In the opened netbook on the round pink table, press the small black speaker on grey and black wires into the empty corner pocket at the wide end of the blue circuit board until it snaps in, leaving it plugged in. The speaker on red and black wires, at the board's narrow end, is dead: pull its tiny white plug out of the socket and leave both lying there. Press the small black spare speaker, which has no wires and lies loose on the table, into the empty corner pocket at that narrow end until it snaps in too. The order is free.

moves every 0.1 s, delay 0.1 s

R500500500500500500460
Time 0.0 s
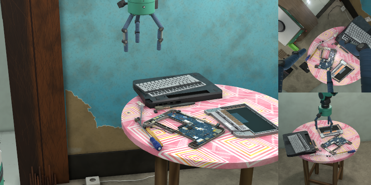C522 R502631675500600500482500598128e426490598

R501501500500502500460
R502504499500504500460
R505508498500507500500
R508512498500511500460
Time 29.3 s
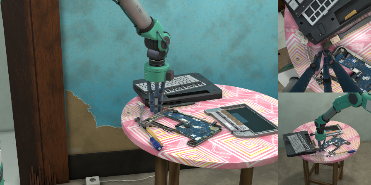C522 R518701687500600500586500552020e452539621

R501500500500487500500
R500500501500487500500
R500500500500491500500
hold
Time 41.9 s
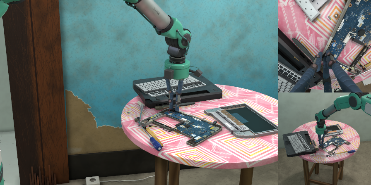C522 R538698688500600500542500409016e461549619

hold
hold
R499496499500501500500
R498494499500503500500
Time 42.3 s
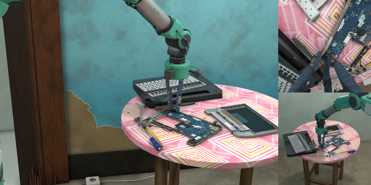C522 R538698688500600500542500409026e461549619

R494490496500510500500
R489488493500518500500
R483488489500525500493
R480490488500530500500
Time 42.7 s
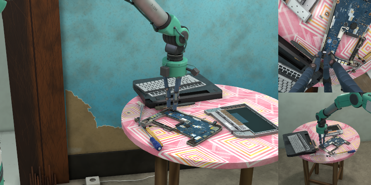C522 R535694685500600500524500403018e460544618

R483494489499526501500
R489495493499517501500
R494499496499508501500
hold
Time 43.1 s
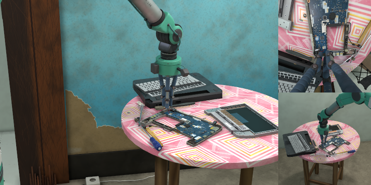C522 R529692681500600500491500400014e456536616

R500499500500500500500
hold
hold
hold
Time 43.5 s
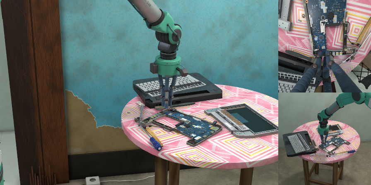C522 R529692681500600500491500400014e456536616

hold
hold
R503501502500495500509
R507502504500488500500
R513504507500479500500
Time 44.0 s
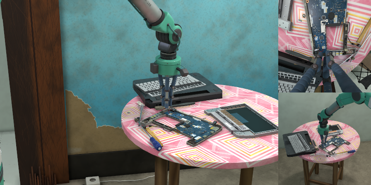C522 R529692681500600500494500400014e456536616

R516506509500472500500
R517508510500470500500
R516508509501473500500
R511509506501481500500
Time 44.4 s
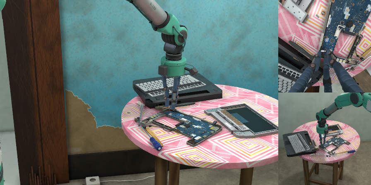C522 R535695685500600499530500405023e459543618

R506510503500490500500
R502507502500496499500
R500503501501499499488
R499501500
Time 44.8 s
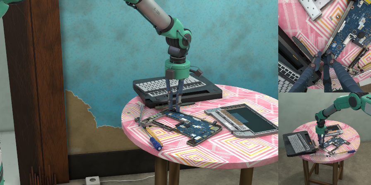C522 R539698687500600500547500412023e461549619

hold
hold
hold
hold
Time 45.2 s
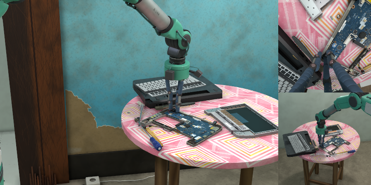C522 R538699687500600500547500412017e461549619

hold
R500500500500500500494
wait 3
R500497500
R500495500
R500495501
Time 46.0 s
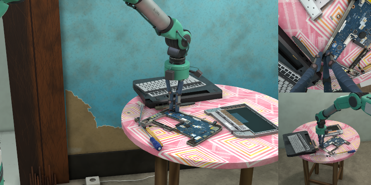C522 R538699687500600500547500412016e461548619

R501497502500501500500
R502499504500504500500
R502499504500507500500
R501501503500506500500
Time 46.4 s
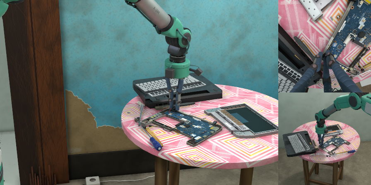C522 R539697688500600500545500411016e461548619

R500503501
R500503500
R500502499
R500501499
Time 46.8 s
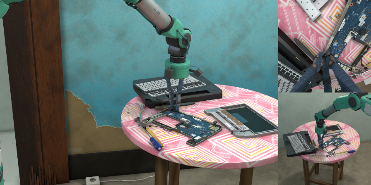C522 R539698689500600500540500409016e461550620

hold
R500500500
hold
R500500500500500500510
R500500500500500500505
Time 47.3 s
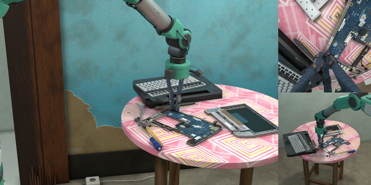C522 R539699689500600500540500409016e461550620

hold
R500499500
hold
hold
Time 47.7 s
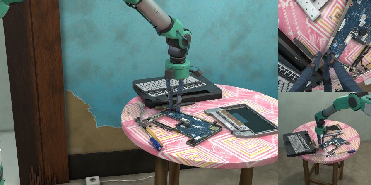C522 R539698689500600500540500409021e461550620

hold
R499497500500501500500
R498494499500503500500
R494490496500509500500
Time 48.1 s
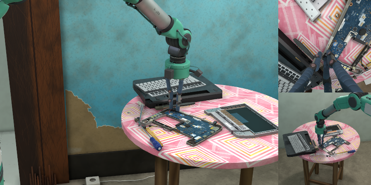C522 R539698689500600500540500408021e461549620

R489488493500517500493
R483488490500526500500
R481490488499531501500
R484494490499526501500
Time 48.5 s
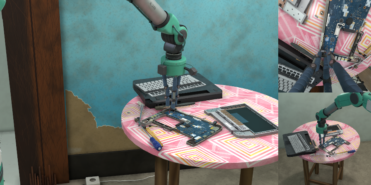C522 R535694686500600501517501401021e459542618

R489495493500517501500
R494497497500508500500
R498499498
hold
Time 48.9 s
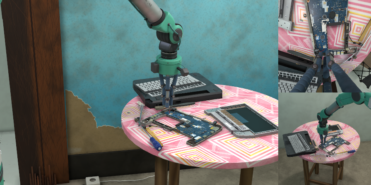C522 R530692683500600501489501401014e456537616

hold
hold
hold
hold
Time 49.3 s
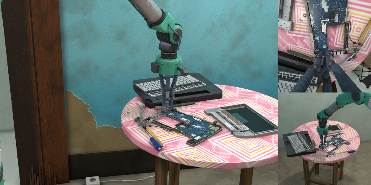C522 R530692683500600500489500401014e456537616

hold
R502505498
R504511496500501500500
R504516496
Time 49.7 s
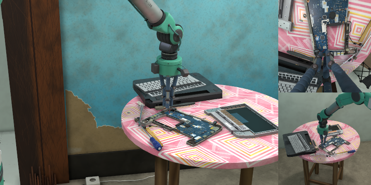C522 R530693682500600500489500401014e457537616

R503516497
R502512498500500500500
R501506499
hold
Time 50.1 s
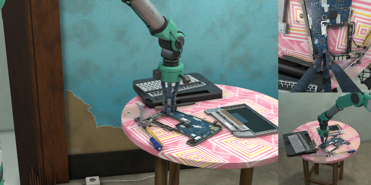C522 R532699681500600500489500401014e459542617

R499501500
hold
R499501500500500500494
hold
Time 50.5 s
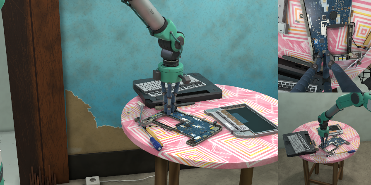C522 R532699681500600500489500401014e459542617

hold
hold
hold
R500501500
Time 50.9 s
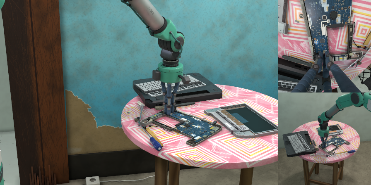C522 R531699681500600500489500401009e459542617

hold
hold
R500501500500496500500
R499501500500492500500
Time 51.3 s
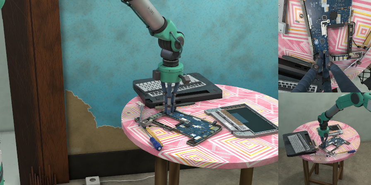C522 R532699681500600500489500401009e459542617

R499501500500489500500
R498501501500487500500
R498501501500485500500
R498501500500485501500
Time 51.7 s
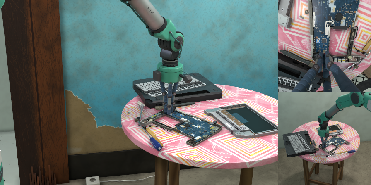C522 R531699681500600500506500400009e458542617

R498501500500486501500
R499501500500488500500
R499501500500493500500
hold
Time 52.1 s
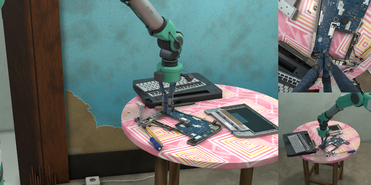C522 R530699681500600500524500403007e458542617

hold
hold
R500500500
hold
hold
